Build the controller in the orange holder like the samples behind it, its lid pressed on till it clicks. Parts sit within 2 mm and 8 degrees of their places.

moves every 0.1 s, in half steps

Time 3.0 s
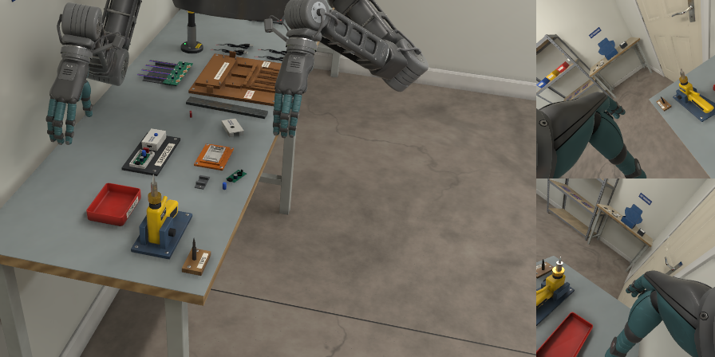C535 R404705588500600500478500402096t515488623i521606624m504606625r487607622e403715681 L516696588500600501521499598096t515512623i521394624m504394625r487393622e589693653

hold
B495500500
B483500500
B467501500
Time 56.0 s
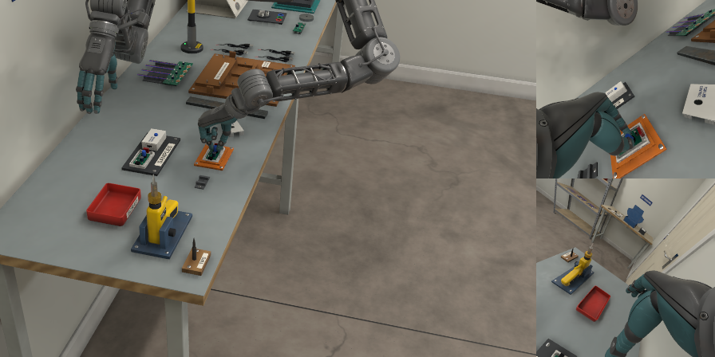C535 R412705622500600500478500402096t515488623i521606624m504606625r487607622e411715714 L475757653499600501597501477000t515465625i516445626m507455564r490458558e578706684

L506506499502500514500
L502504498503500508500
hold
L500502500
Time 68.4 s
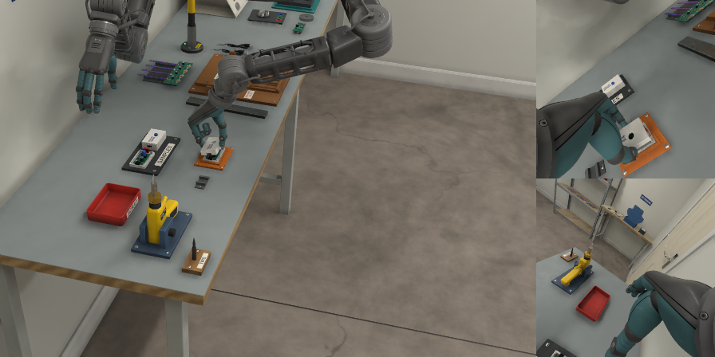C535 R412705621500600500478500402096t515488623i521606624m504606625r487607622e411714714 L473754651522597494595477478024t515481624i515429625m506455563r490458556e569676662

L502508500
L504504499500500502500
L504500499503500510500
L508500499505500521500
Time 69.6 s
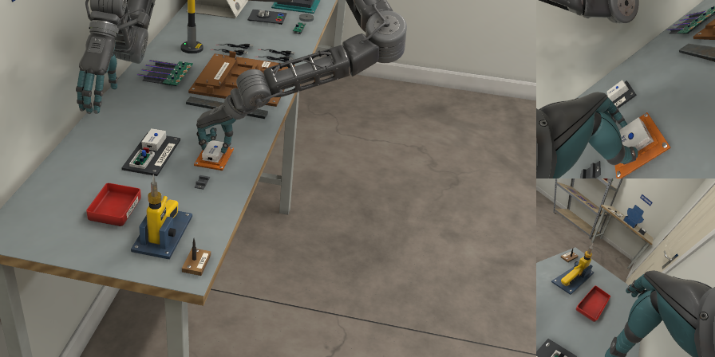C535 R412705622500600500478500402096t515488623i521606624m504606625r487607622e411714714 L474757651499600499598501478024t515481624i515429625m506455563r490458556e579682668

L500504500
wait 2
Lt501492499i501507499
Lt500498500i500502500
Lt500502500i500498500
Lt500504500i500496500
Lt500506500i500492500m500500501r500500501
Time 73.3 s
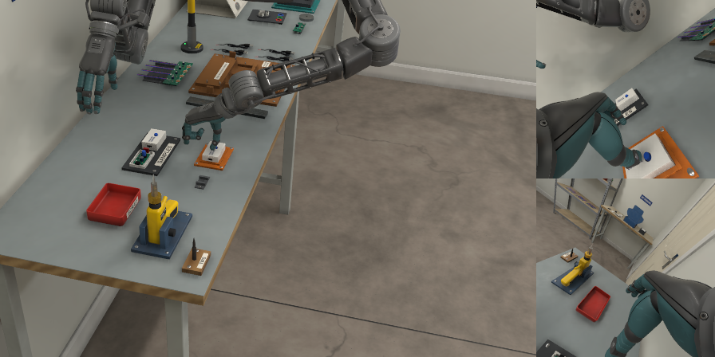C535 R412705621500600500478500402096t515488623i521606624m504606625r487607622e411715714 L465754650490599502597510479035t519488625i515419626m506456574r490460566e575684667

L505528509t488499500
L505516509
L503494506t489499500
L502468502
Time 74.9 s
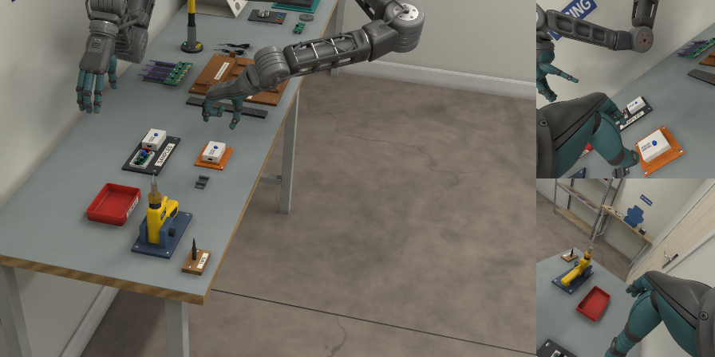C535 R412705622500600500478500402096t515488623i521606624m504606625r487607622e411715714 L478734646487599503597514478035t515487625i515419626m506456574r490460566e589676670

L500500500
hold
hold
hold
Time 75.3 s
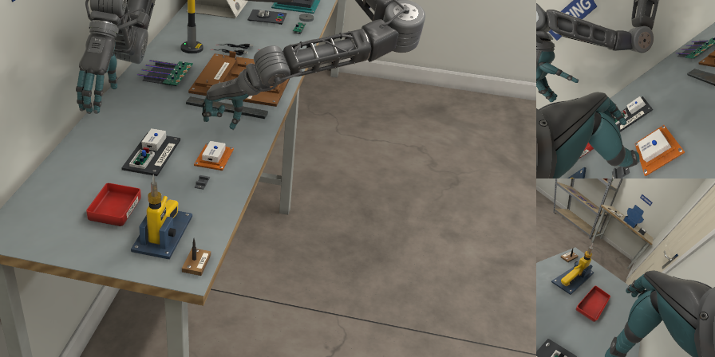C535 R412705622500600500478500402096t515488623i521606624m504606625r487607622e411715714 L479734645487599503597514478035t515487625i515419626m506456574r490460566e589676670

hold
hold
hold
hold
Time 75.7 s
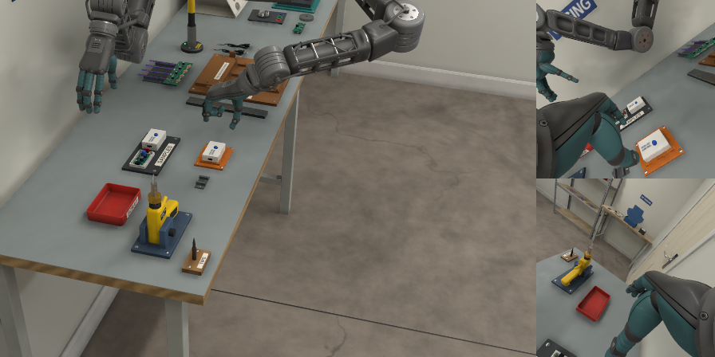C535 R412705622500600500478500402096t515488623i521606624m504606625r487607622e411715714 L479734645487599503597514478035t515487625i515419626m506456574r490460566e589676670

done
